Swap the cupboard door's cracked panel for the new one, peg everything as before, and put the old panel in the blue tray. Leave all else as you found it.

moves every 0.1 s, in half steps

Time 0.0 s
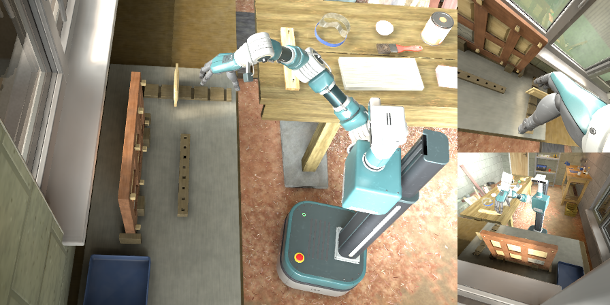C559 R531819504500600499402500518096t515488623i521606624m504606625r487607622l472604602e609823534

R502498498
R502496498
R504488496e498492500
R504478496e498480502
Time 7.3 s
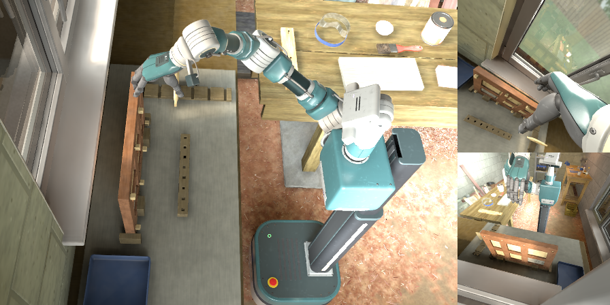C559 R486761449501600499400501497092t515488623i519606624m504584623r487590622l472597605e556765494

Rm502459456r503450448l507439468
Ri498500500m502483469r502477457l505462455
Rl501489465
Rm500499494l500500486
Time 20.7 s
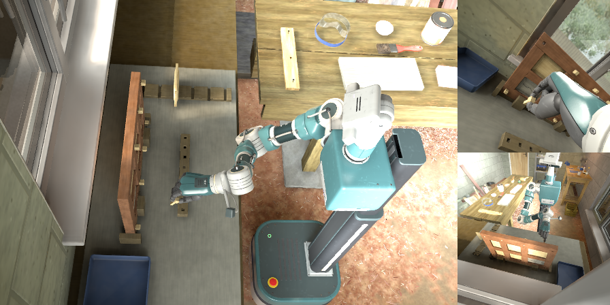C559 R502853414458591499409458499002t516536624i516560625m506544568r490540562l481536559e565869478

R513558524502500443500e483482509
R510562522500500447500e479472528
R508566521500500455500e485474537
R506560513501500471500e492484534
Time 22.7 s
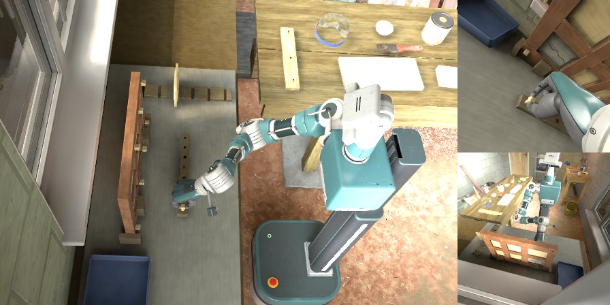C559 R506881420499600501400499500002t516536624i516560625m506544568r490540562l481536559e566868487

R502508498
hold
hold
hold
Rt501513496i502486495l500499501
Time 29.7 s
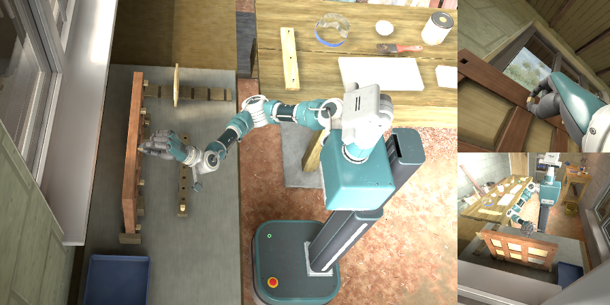C559 R474822442400501499499400501002t515536624i517560625m506544568r490540562l481536559e570861508

R542500496
R544500498
R547500499e518502519
R551504499500500490500e520502523
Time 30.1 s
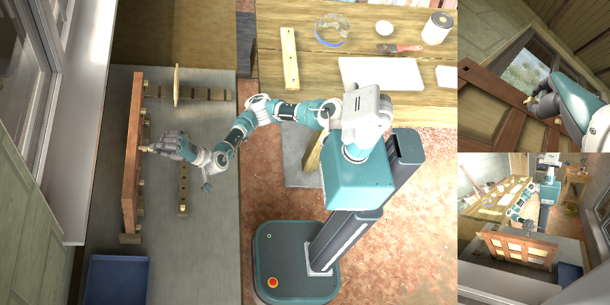C559 R482823442400502499498400500002t515536624i517560625m506544568r490540562l481536559e573863511

R553510498500500478500e522504522
R553518500501500463500e520502523
R551528499501500451500e514498520
R540538497502500445500e502492512
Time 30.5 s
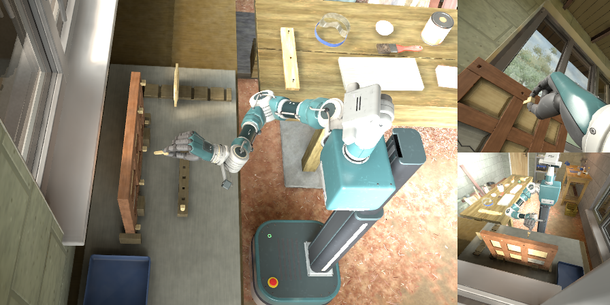C559 R493829442405531499469405500002t514536624i517560625m506544568r490540562l481536559e577863515

R528548495502500443500e493490503
R519552494501500441500e484488499
R517554495501498441500e480486493
R515554495501498441500e477486488
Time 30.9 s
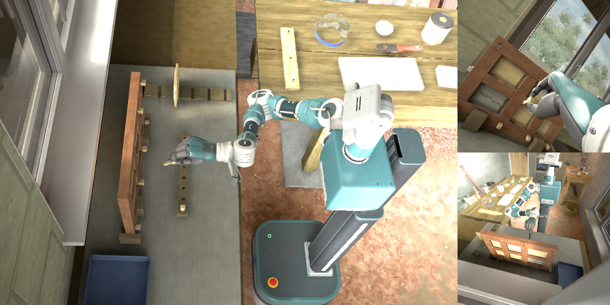C559 R498842441426568499432426499002t514536624i517560625m506544568r490540562l481536559e574861515

R515554495501500439500e472486483
R515554495501500439500
R515554495501500441500
R513556495503500440500
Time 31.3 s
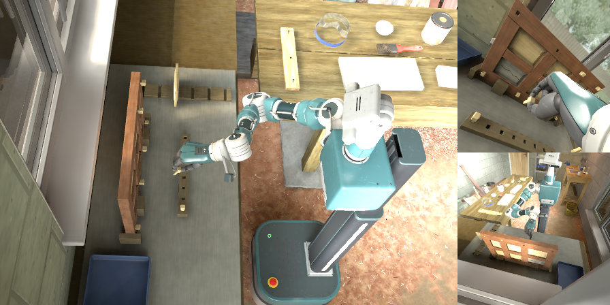C559 R502855441462593500407462499002t514536624i517560625m506544568r490540562l481536559e569859511

R513558495501500441500
R511562496500500447500
R509566496502500457500
R507560497501500473500
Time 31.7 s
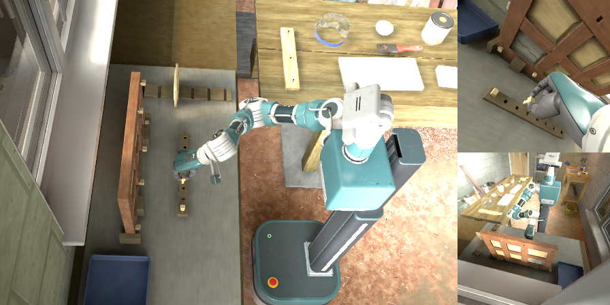C559 R505869441497600501400497499002t514536624i517560625m506544568r490540562l481536559e566860505

R506548497500500488500e509508504
R504530497e510504508
R502518500
R502508498500500500500
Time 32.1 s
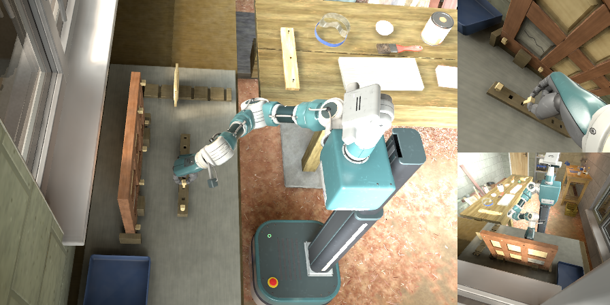C559 R506875441500600500400500499002t514536624i517560625m506544568r490540562l481536559e568861506

hold
hold
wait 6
R500498500
hold
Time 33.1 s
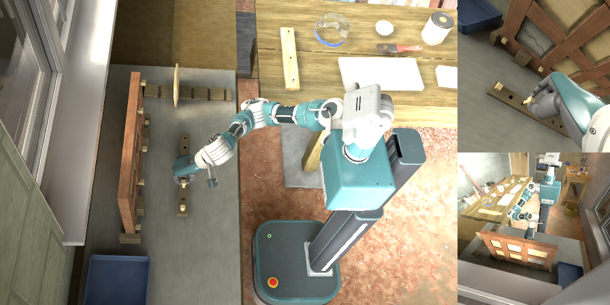C559 R506875441500600500400500499002t514536624i517560625m506544568r490540562l481536559e568861506

hold
hold
R502504500502510500500
R502508500502522502500
R504512497502522502500
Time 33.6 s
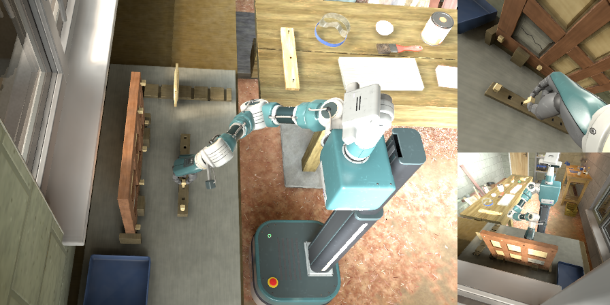C559 R505876441500600501400500507002t514536624i517560625m506544568r490540562l481536559e568862504

R504516497502516500500
R502522500502508500500
R502524500
R502520500
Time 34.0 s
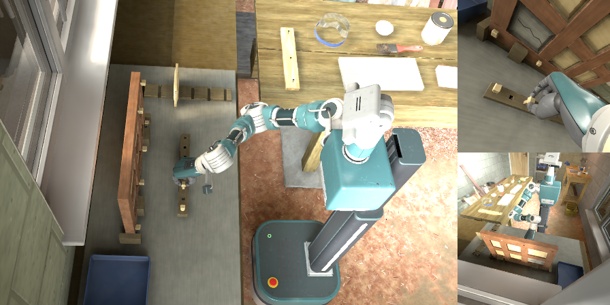C559 R506880441500600502401500514002t514536624i517560625m506544568r490540562l481536559e569864503

R502512498
R502504498
hold
hold
Rt502513496i501486495l500499501
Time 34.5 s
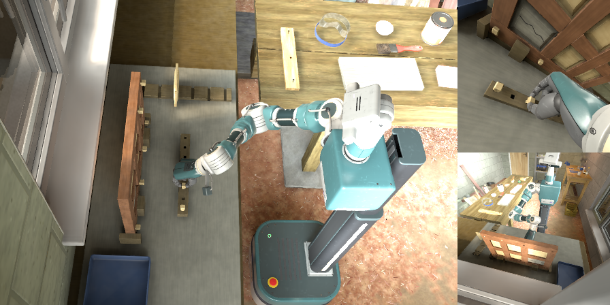C559 R506882441500600502401500514002t514536624i517560625m506544568r490540562l481536559e569864503

Rt500499500i500499500l500501500
Ri500501500l500501500
Rt500499500i500502500l501500500
Rt500499500i500502500l501500500
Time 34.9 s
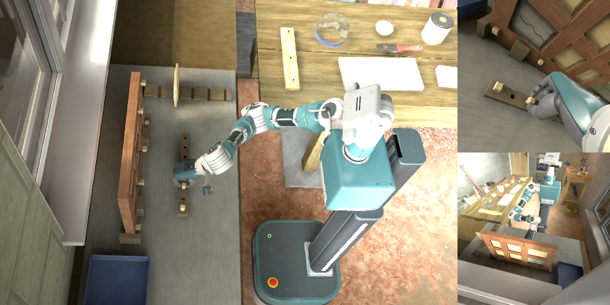C559 R506882441500600502401500514005t514533624i517562626m506544568r490540561l480536559e569864503

Rt500498500i500502500
Rt501490500i500508500m500500502r500500502l500501500
R502494498t501487500i499511500m500500504
R502482498i498509500m500500504l499502500
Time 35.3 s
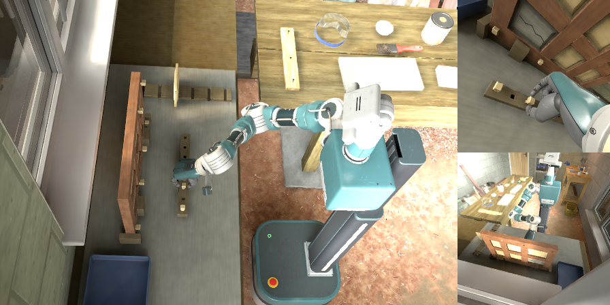C559 R506881441500600502401500514017t514525624i517570626m506544570r491540563l480536559e569864503

R502466500m500500503r500500502
R501454504501500506500m500500502
R500448508500500512500r500500502l500501500
R495444519501498526500
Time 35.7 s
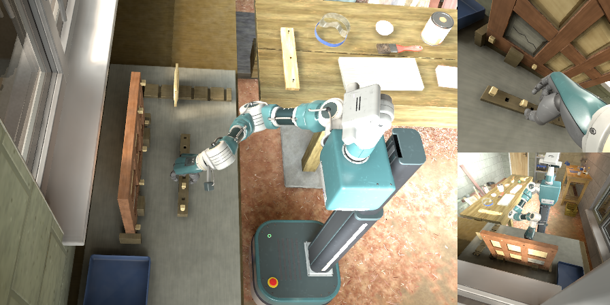C559 R505873442496600502401496514025t515520624i515574626m506544574r491540565l479538559e567862503

R490444532503496538500
R487442539503494546500
R485442541503494548500e534484565
R487442541503496550500e539484566
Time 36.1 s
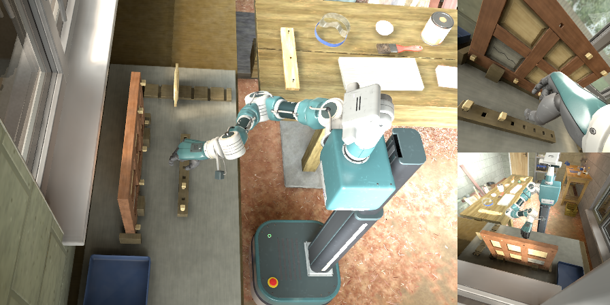C559 R501860450465594503407465510025t515519624i515574626m506544574r491540565l479539559e572859514

R487442541503496550500
R485442541503494550500
R483442542501494551500
R483444542501496551500
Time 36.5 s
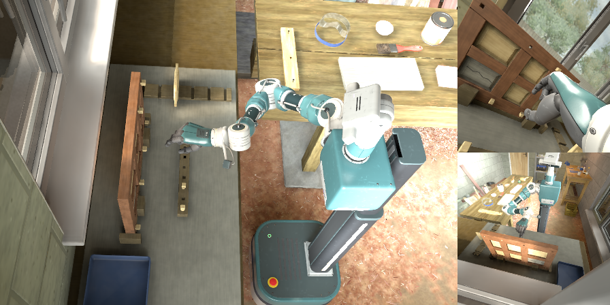C559 R496847460433575503426433506025t515519624i515574626m506544574r491540565l479539559e582856526

R485444541501496551500
R483444542503494550500e548488540
R481446542504494552500e542490531
R475448541502496553500
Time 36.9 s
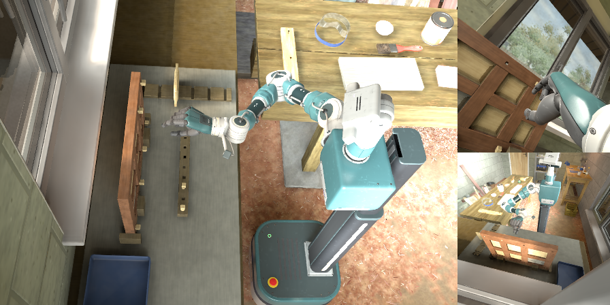C559 R491834469411545501455411502025t515519624i515574626m506544574r491540565l479539559e592855534

R470452534501496551500
R460460524501498547500
R452470515500498543500e483534464
R456480504500500533500
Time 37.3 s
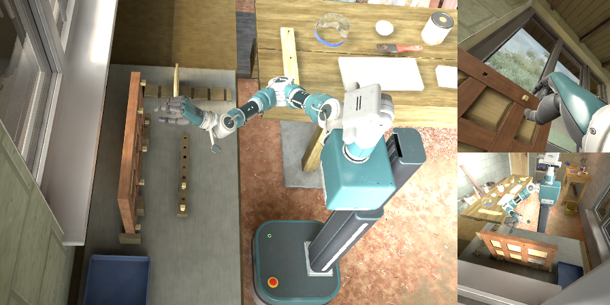C559 R482824475401513499487401500025t515519624i515574626m506544574r491540565l479539559e593860530

R467486500500500522500
R481492497501500514500
R491494498499500508500
R498496498
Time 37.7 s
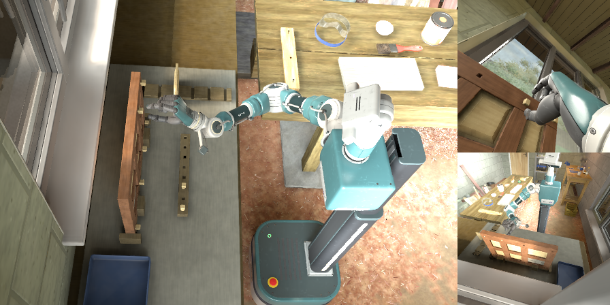C559 R477822475400501499499400500025t515519624i515574626m506544574r491540565l479539559e589863526

hold
hold
hold
hold
R491498498t501505500i500494499
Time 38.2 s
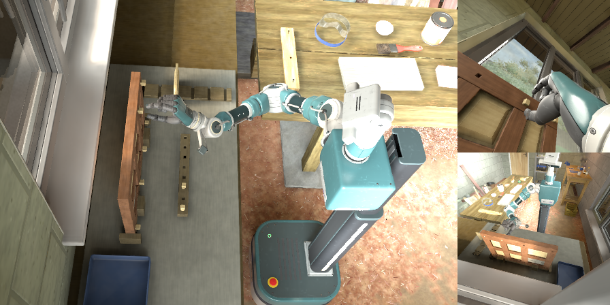C559 R476822475400501499499400500025t515520624i515574626m506544574r491540565l479539559e589863526

R481498497
R477498496t500504500i500495500
R479498498t500503500i500497500
R486498499t500503500i500496500
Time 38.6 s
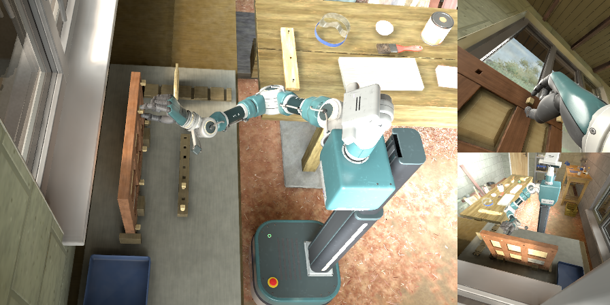C559 R471822475400501499499400500016t515525624i515568625m506544574r491540565l479539559e585863523

R493498497t500503500i500495500
R497498496t500503500
Rt500504500i500496500
Ri500495500
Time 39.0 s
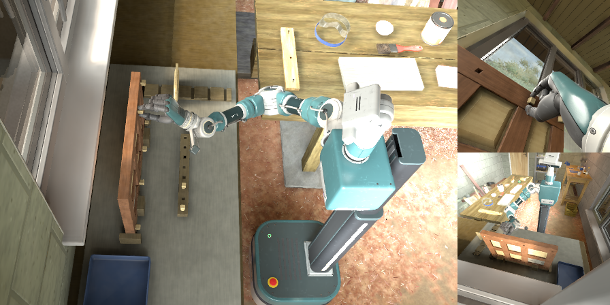C559 R470822475400501499499400500010t515529624i515563625m506544574r491540565l479539559e584863523

Rt500504500
Rt500504500i501495500
Ri500500499
Rt500501500
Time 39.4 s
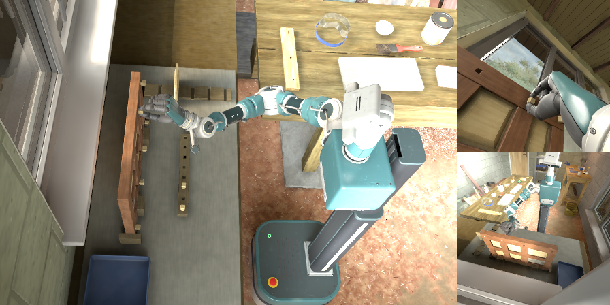C559 R470822475400501499499400500006t515532624i516561625m506544574r491540565l479539559e584863523

Rt500509497i501489496m500500499
Rt502519493i504478492m500500497r500500497l500501498
Rt503526489i506471488l501500497
Ri505473488m500500497l501500497
Rm500500497r500500497l501500497
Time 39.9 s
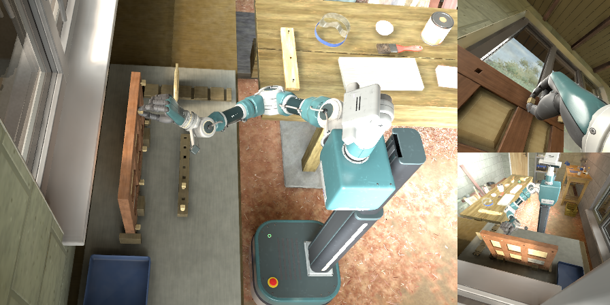C559 R470822475400501499499400500003t515534624i516558625m506544571r491540563l479539557e584863523

Rl502498502
Rm500500498l502498502
hold
Rl501499502
Rl501499502
Rl501499503
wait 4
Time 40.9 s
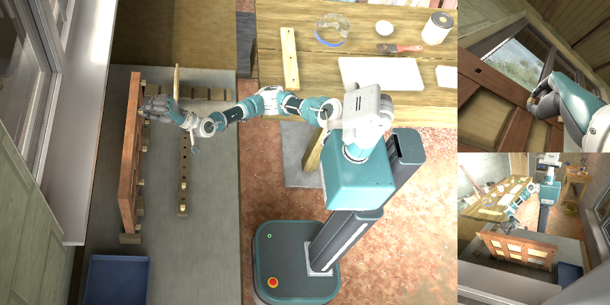C559 R470822475400501499499400500003t515534624i516559625m507544568r491540561l481536560e584863523

R518500499
R532500498
R540500499
R540500499
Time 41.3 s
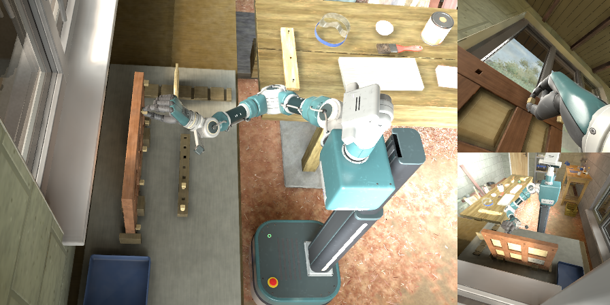C559 R474822475400501499499400500003t516534624i516559625m507544568r491540561l481536560e587863525

R544500498
R546500497e528494521
R549504499500502490500e532488529
R551510501500502478500
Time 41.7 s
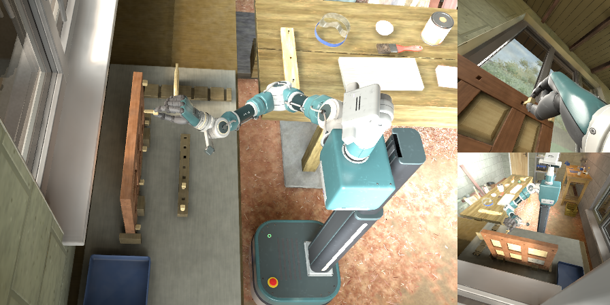C559 R483823475400504499496400500003t515534624i516558625m507544568r491540561l481536560e593862529

R553518498501500461500
R552528496501500451500
R539540493502500445500e511440547
R525550491501500441500e492438536
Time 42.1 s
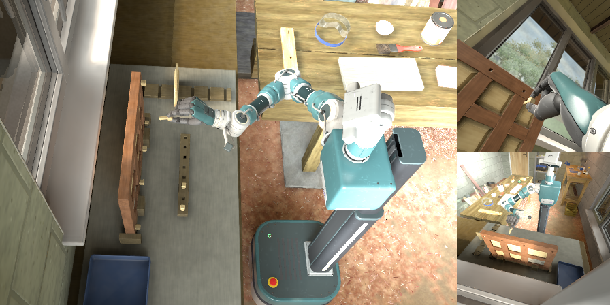C559 R494830475407536500464407500003t515534624i516558625m507544568r491540561l481536560e599854538

R517552491501500439500
R517554491501498439500
R517554491501498441500
R517554491501500441500
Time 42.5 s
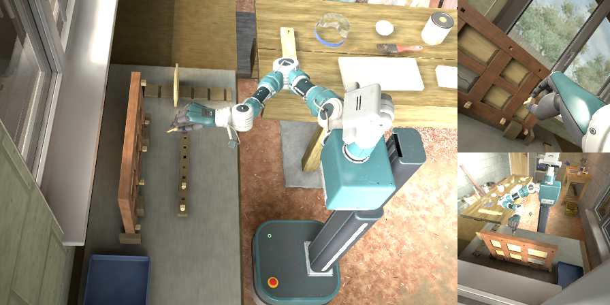C559 R498843474431572500428431499003t515534624i516558625m507544568r491540561l481536560e594845541

R515556491501500441500
R513556492501500439500
R513556494501500439500
R513558492501500441500
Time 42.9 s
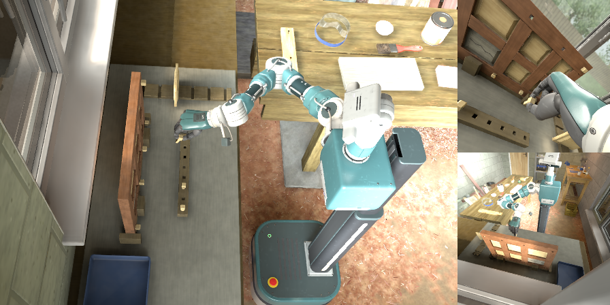C559 R502856473468595501405468499003t515534624i516558625m507544568r491540561l481536560e586842538

R513564494500500447500e466498480
R511566494500500457500
R507558497501500473500
R503546495500500488500
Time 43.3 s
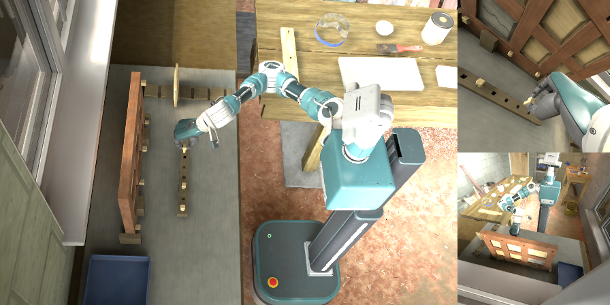C559 R505870472499600501400499499003t515534624i516558625m507544568r491540561l481536560e580843534

R502530498
R502518498
R502508498
hold
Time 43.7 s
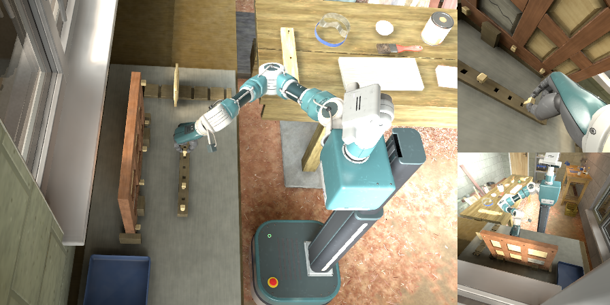C559 R505875472500600501400500499003t515534624i516558625m507544568r491540561l481536560e581845534

hold
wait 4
R504506499500502500500
R504516499498502498500
R504524499
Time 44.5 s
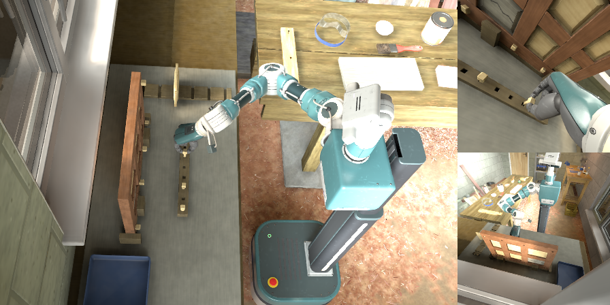C559 R505876472501600500400501500003t515534624i516558625m507544568r491540561l481536560e582846534

R502526498
R502520498
R504514497
R504506497
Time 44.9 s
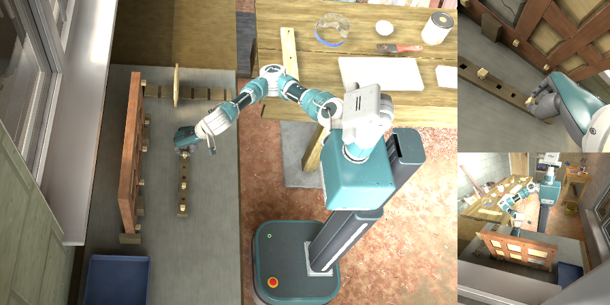C559 R505881472501600500400501500003t515534624i516558625m507544568r491540561l481536560e583847534

R502502498
hold
hold
Rt502519493i504480492l500499501
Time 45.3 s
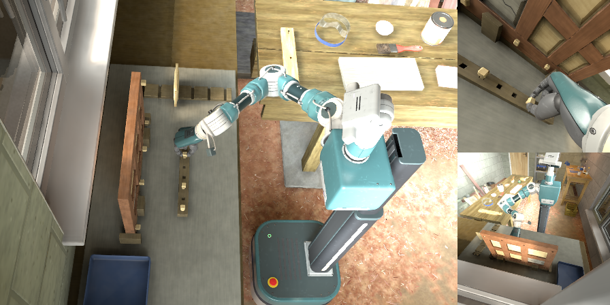C559 R505882472501600500400501500003t515534624i516558625m507544568r491540561l481536560e583848534

R502496498t500507498i501493498
Rt500499500i499500500l500501500
Rt500498500i498501500l500501499
Rt501498500i499501500
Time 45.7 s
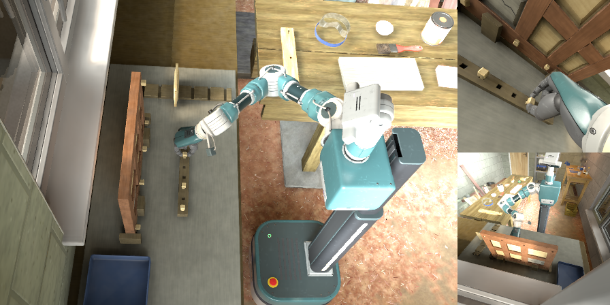C559 R505881472501600500400501500006t515532624i516560626m507544568r491540560l480536560e583848534

Rt500498500i499502500l501500500
Rt500495500i499506499m500500501r500500501
R502496500t500490500i499512499m500499503r500500502l500501500
R502482500t500490500i500512500m500499504r499501503
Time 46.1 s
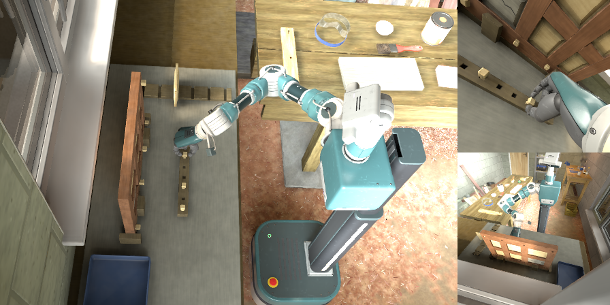C559 R505881472501600499400501500014t515526624i515566625m507544569r491540561l480536560e583847534

R502466500500500502500r499501503l500501500
R500454502501500506500m500500502r500500502l500501500
R500448508500502512500m500500502r500500502l500501500
R493444520501500526500l500501500
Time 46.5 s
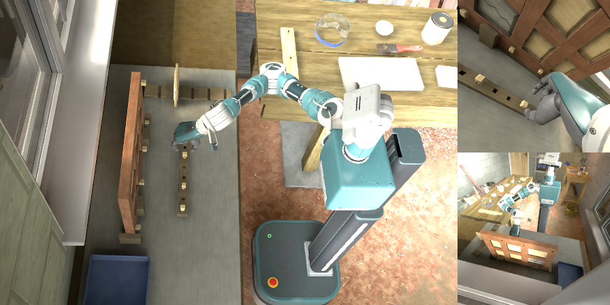C559 R504872473496600500400496501024t515520624i515574625m507543573r490541564l479537560e583845535

R489444528501500538500m500500502r500500502l500501500
R488442535500500545500l500501500
R489440537499500549500e559470542
R487440537499500551500
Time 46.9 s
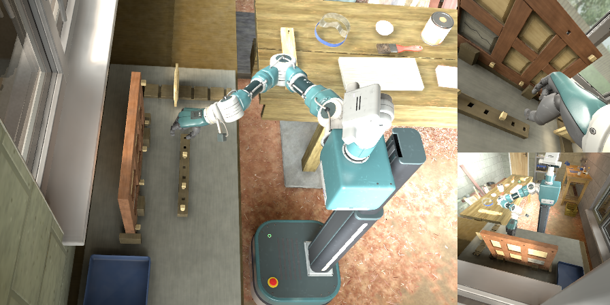C559 R500860480466594500406466501025t515520624i515574625m507543574r490541566l479538560e592840543

R487442537499500551500l500501499
R485442537499500551500
R485442537501500551500
R485442537501500551500
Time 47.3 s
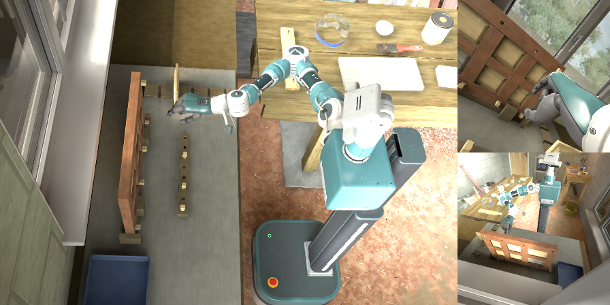C559 R496847489434575500425434500025t515520624i515574625m507543575r490541566l479539559e604836548

R483444538499500551500
R481444538499500551500e531520500
R480444536499500551500e522540490
R476446535500500553500e513570473
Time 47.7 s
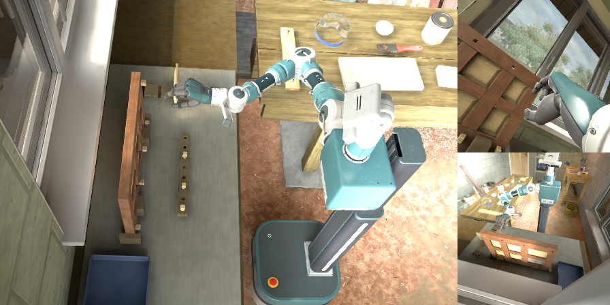C559 R491833497411546499454411500025t515520624i515574625m507543575r490541566l479539559e610840548

R469450532499500551500e501600451
R460460526501502547500e481614428
R454472517499502541500e461596424
R456482506500502533500e456560441
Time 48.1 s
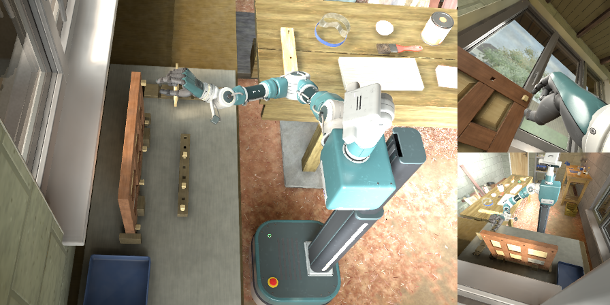C559 R482824503401514499486401500025t515520624i515574625m507543575r490541566l479539559e606860536

R465488498500500522500
R479490496499500514500
R491492496500500510500
R497494496
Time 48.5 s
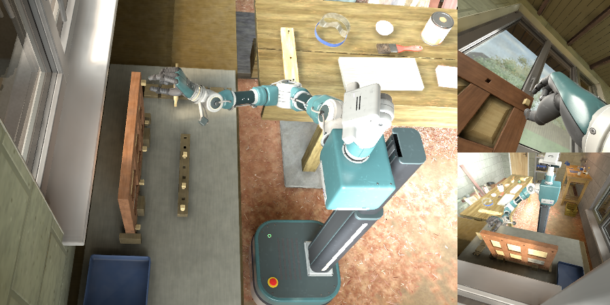C559 R476822503400502499498400500025t515520624i515574625m507543575r490541566l479539559e600863531

hold
hold
hold
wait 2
R493498497t500501500i500498500
